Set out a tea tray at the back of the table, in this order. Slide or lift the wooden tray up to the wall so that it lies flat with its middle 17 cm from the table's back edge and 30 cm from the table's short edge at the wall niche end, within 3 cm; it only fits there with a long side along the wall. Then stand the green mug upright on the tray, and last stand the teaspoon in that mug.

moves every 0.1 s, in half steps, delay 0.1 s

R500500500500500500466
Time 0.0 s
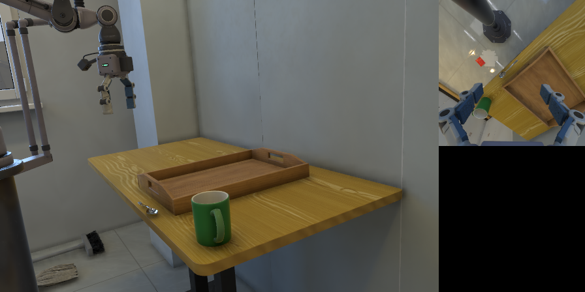C512 R434521484501600500527500596106

R515508501
R538522504
R563534507500502500500
R579542508
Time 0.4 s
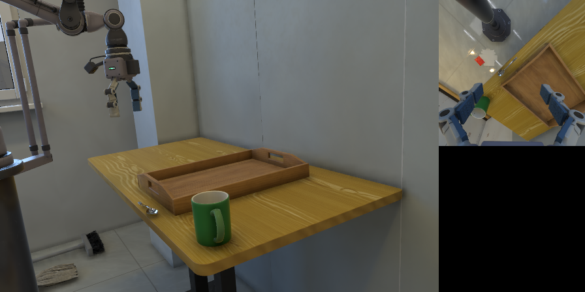C512 R440524485500600500527500596106

R588548508500502500500
R590550510500502500500
R592550510
R594550509500502498500
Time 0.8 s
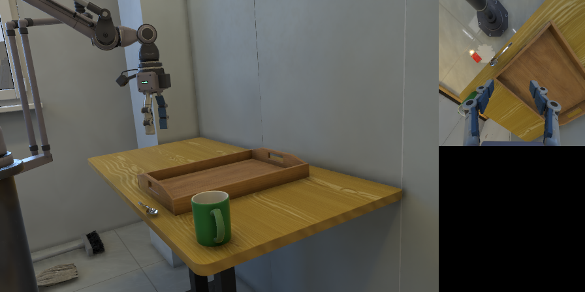C512 R459535487500600500528500596072

R594550509
R594552509500502500500
R592552510
R592550512500502498500
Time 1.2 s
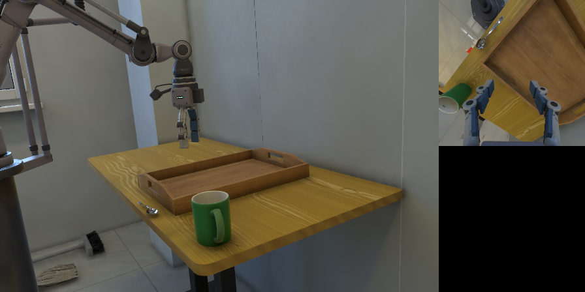C512 R480546488499600500530500595072

R594550511500502498500
R594550509
R588548508502502500500
R582544510
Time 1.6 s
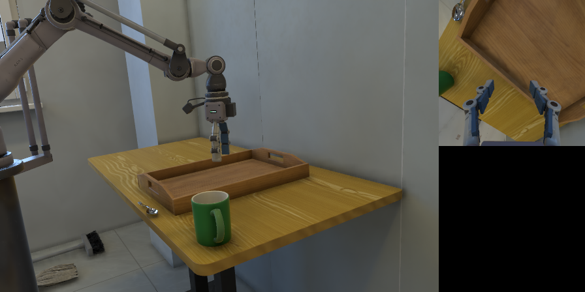C512 R501557490499600500531500595072

R569538508500502498500
R552530506
R531518504
R513506501
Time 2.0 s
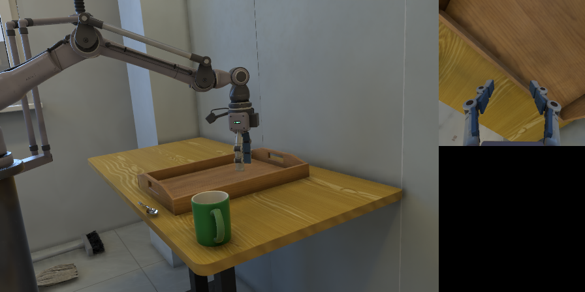C512 R514565491499600500532500595072

hold
hold
R500526500
R502550500500502500500
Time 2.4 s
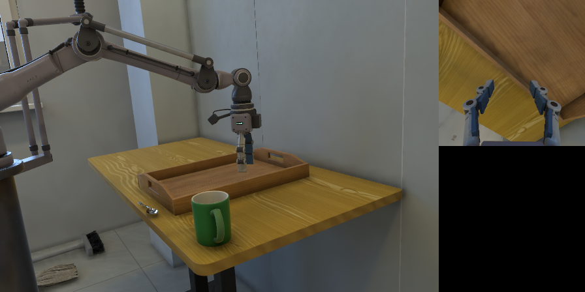C512 R515566491500600500532500595072

R500556500500510500500
R500550500500518500500
R500540500500524500500
R500530500500528500500
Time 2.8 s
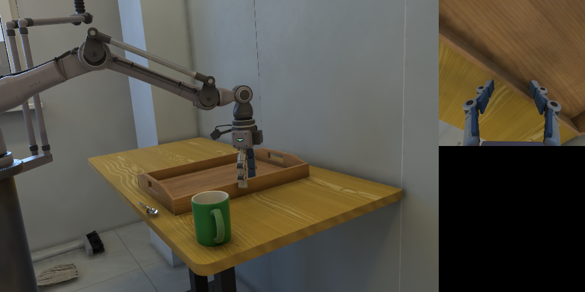C512 R515577491500600500541500591072

R500516500500526500500
R499506504500526500500
R497500523500526500500
R489500545500524500500
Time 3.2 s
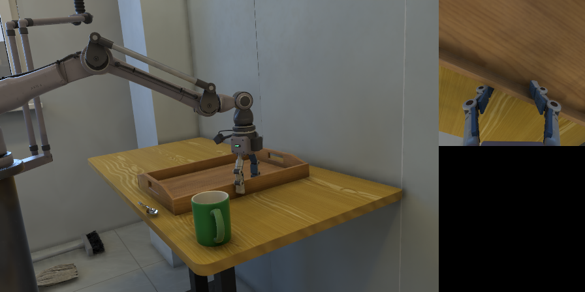C512 R515581491500600500558500581073

R471498567500528500500
R452498575502532500500
R438498566502534500500
R430498547500536500500
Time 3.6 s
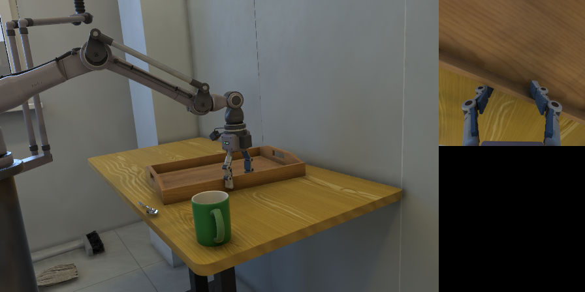C512 R506581506501600500575500566074

R429498523500538500497
R435498503500538502500
R444500485500540502500
R450500478502542500500
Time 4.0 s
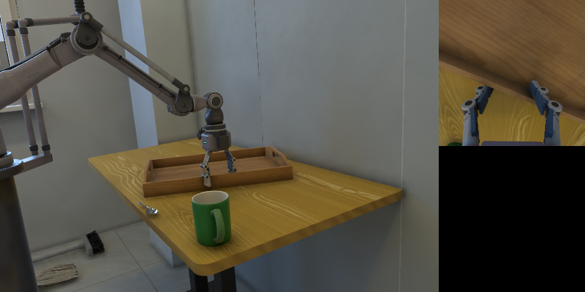C512 R494581509500600500587500550074

R461498469500542500500
R471498467500544502500
R481500465500542500500
R487500468500544500500
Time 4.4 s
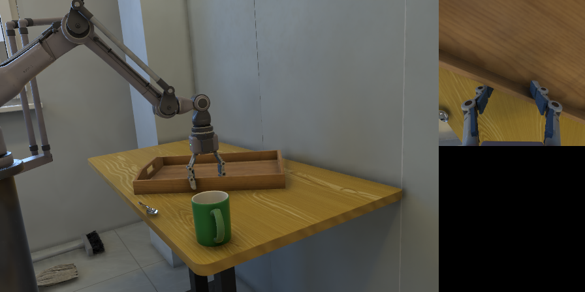C512 R485581503501600501596499527074

R496500470500544500500
R503500473498546500500
R512500477498546500500
R517500484500540500500
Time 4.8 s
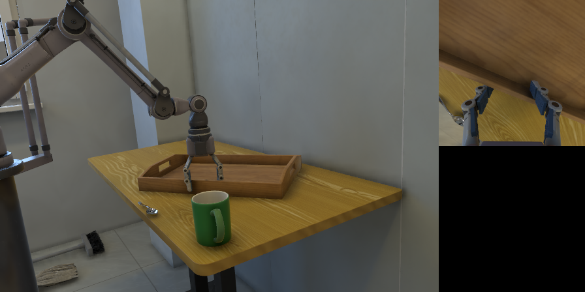C512 R485581497500600500600500496073

R524500489500538500500
R531500494500538500500
R541500502500538500500
R547500509500538500500
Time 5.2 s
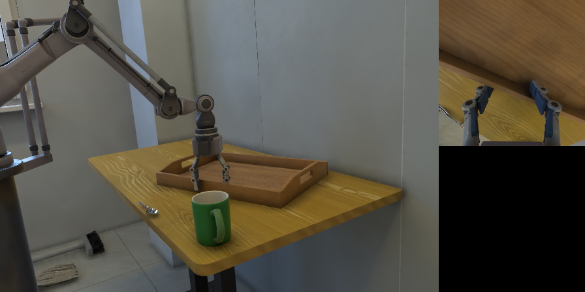C512 R490581495500600500596500473073

R554500513500536500500
R559500516500536500500
R559500516500532500500
R556500513500528498500
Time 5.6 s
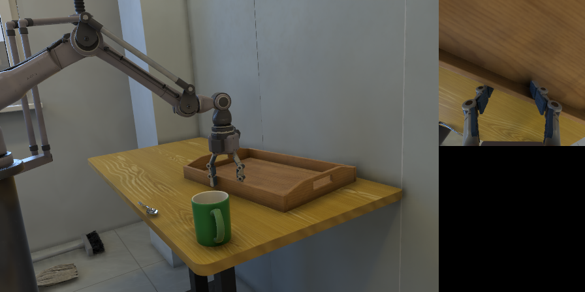C512 R502580498500600500587500451073

R547500509500524498500
R536500505500520498500
R519500502
R508500498
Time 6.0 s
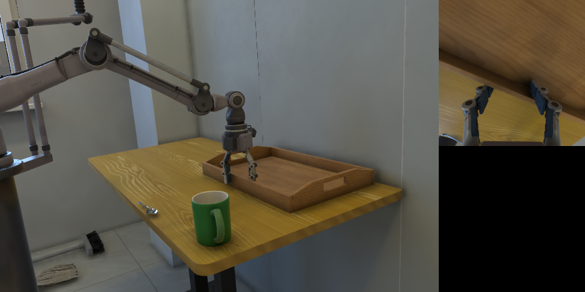C512 R510580500500600500581500441074

hold
hold
R500498498500490500533
R500492498500478500500
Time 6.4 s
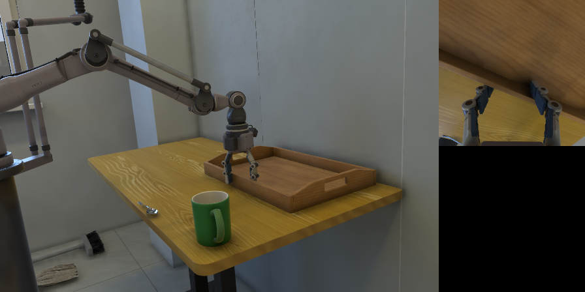C512 R511580500500600500581500442072

R497472496500482500500
R495454487502492500500
R490450459504496499500
R482456434504494497500
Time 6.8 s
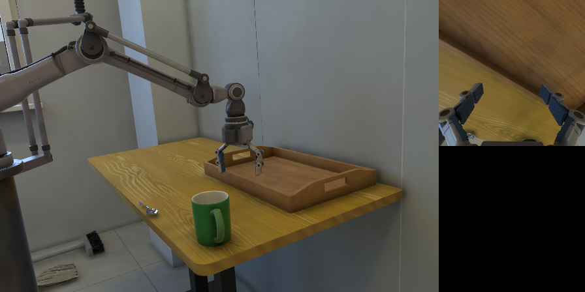C512 R510573498500600501587500451106

R477464417504492497500
R475470409506492499500
R475474407506492499500
R475476409506490499500
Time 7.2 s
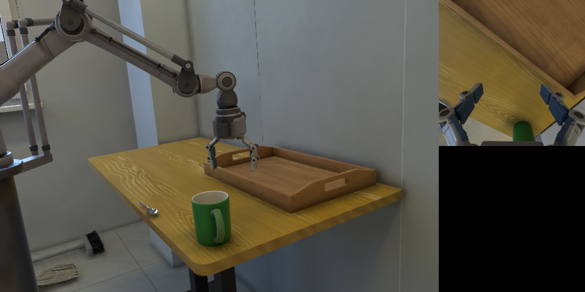C512 R505566479502600505590500456106

R475476407506490499500
R477476407506492499500
R477474407506492499500
R475474409506490499500
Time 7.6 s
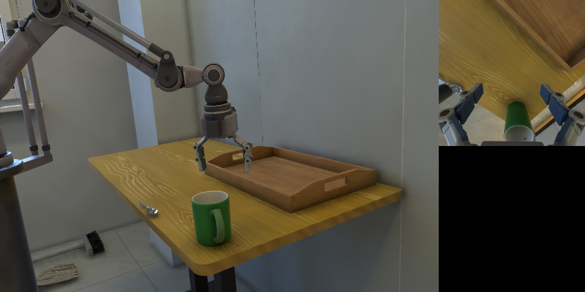C512 R499560459503599510593501463106

R475476407506490499500
R477482409506492499500
R480490414504492497500
R484496422504492497500
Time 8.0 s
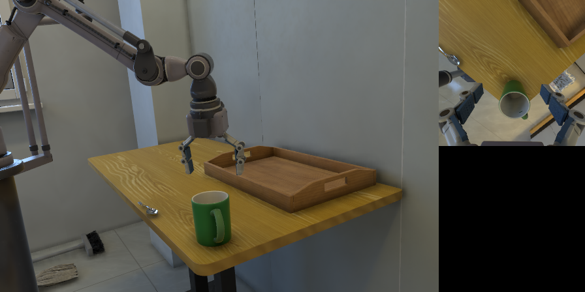C512 R493555439504599515595501469106

R487502437504494499500
R491506455502496500500
R495504476
hold
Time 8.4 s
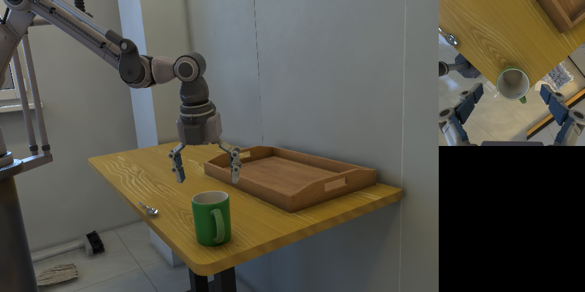C512 R490556426505598517596500474106

hold
hold
R502512500508500498500
R504526499516500497500
R502534500521500494500
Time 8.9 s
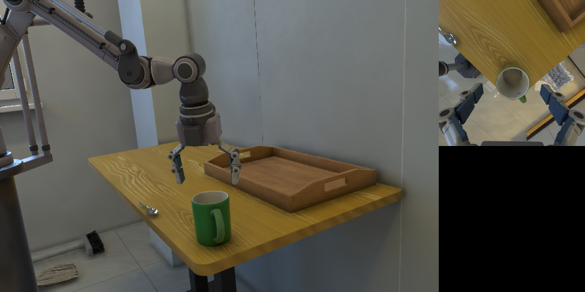C512 R491557426505598519596500474106

R502538502523500493500
R500544500516500497500
R500550500
R500544500
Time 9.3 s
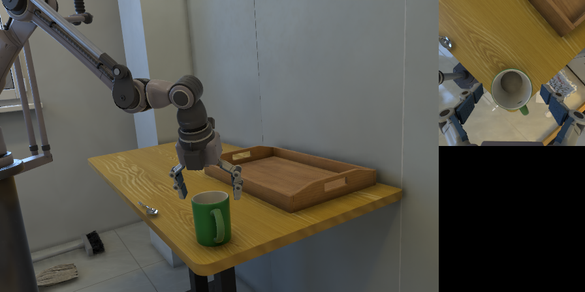C512 R491565426509594533596500474106

R500530500
R500516500
hold
hold
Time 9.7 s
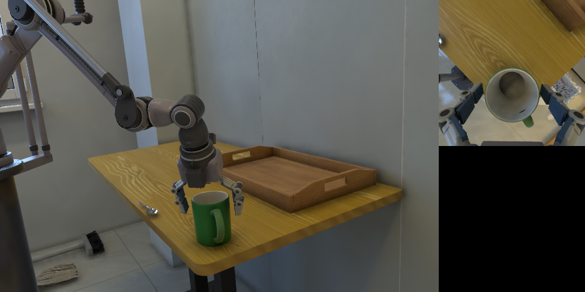C512 R491573426509594533596500474106

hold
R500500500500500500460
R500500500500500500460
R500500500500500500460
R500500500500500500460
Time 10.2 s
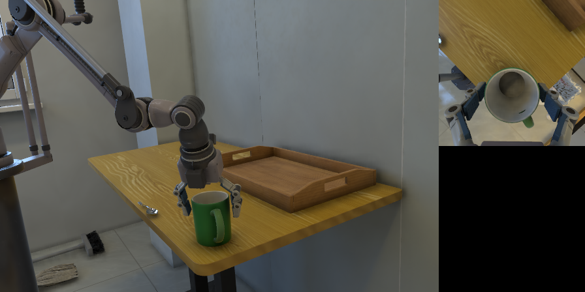C512 R491573426509594533596500474078

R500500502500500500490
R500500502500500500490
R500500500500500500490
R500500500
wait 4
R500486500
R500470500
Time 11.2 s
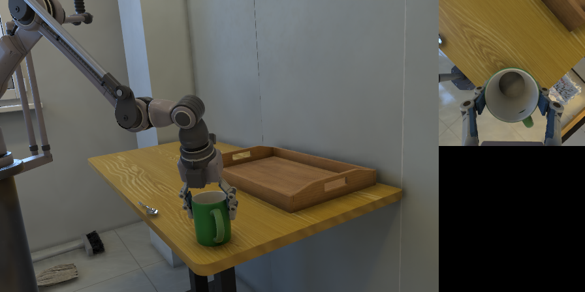C512 R491572426509594533596500474077

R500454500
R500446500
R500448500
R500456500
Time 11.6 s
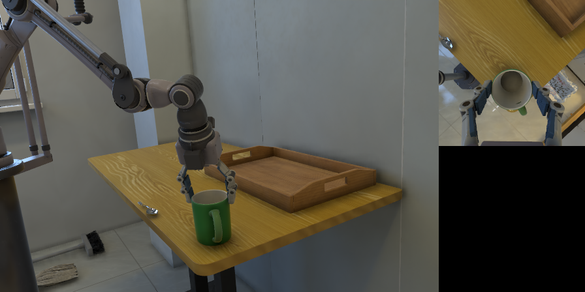C512 R491562426509594533596500474078

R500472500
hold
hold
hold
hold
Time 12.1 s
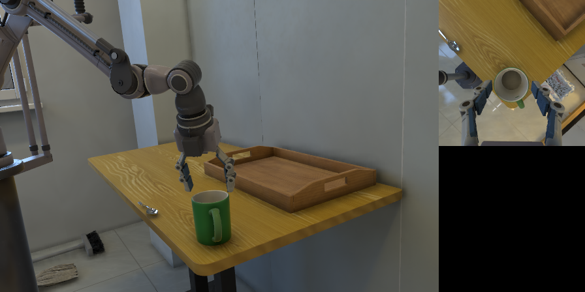C512 R491557426509594533596500474078

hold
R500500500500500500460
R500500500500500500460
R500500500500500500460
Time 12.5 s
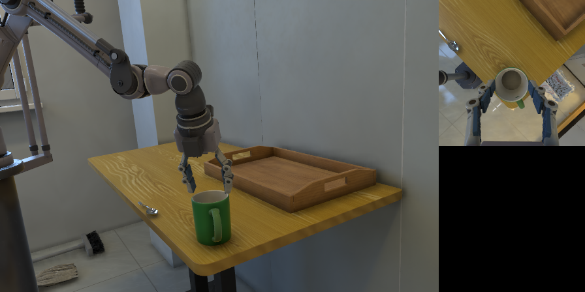C512 R491558426509594533596500474066

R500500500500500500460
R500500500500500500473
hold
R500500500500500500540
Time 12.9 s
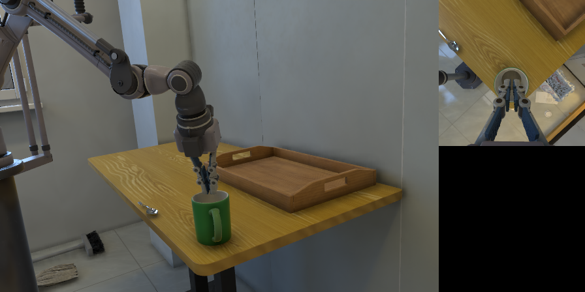C512 R491558426509594533596500474000

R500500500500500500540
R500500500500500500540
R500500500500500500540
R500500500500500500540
